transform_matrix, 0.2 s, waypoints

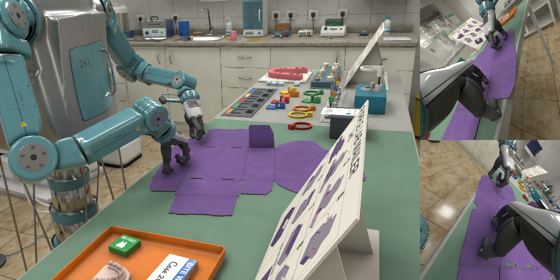R 359 -47 838, 1 0 -100, 37 93 1, 24, tips 16 20 106, 17 73 107, 6 44 74. L 371 174 843, 12 -19 -97, -49 84 -22, 26, tips 15 -18 107, 17 -74 107, 6 -44 74. Base. Camera 641 -1049 1300, -17 92 -34, 99 16 -5
right matrix: -0.930 0.367 0.011 0.359 0.367 0.930 0.004 -0.047 -0.009 0.007 -1.000 0.838; gripper: 0.024; thumb: 0.016 0.020 0.106; index: 0.017 0.073 0.107; middle: 0.006 0.044 0.074
left matrix: -0.864 -0.489 0.118 0.371 -0.503 0.843 -0.190 0.174 -0.006 -0.224 -0.975 0.843; gripper: 0.026; thumb: 0.015 -0.018 0.107; index: 0.017 -0.074 0.107; middle: 0.006 -0.044 0.074
base: 0.000 0.000 0.000

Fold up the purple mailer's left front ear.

right matrix: -0.931 0.364 0.005 0.359 0.364 0.931 0.000 -0.048 -0.005 0.001 -1.000 0.831; gripper: 0.025; thumb: 0.017 0.020 0.107; index: 0.016 0.075 0.110; middle: 0.006 0.044 0.075
left matrix: -0.864 -0.464 0.196 0.371 -0.503 0.798 -0.332 0.169 -0.002 -0.385 -0.923 0.849; gripper: 0.023; thumb: 0.018 -0.021 0.106; middle: 0.006 -0.044 0.075
